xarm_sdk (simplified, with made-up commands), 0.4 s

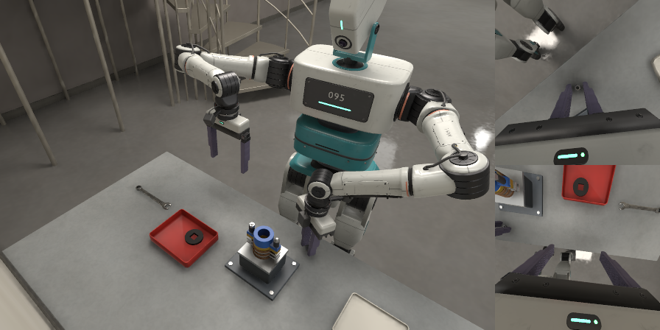R 361 -241 1037, 0 0 -100, -12 -99 0, 116. L 403 73 864, 0 0 -100, 59 81 0, 28. Base. Camera 1011 228 1671, -66 -41 -63, -53 85 1
right.set_servo_cartesian([361.2, -241.2, 1037.0, -179.9, -0.2, -6.8])
right.set_gripper_position(769)
left.set_servo_cartesian([402.6, 72.6, 863.9, -180.0, 0.1, 143.7])
left.set_gripper_position(186)
base.move(0.0, 0.0, 0.0)

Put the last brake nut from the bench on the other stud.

right.set_servo_cartesian([360.9, -241.2, 1037.2, -179.9, -0.2, -6.8])
left.set_servo_cartesian([402.7, 72.5, 863.9, -180.0, 0.2, 143.7])
left.set_gripper_position(0)
base.move(0.2, -0.1, 0.0)
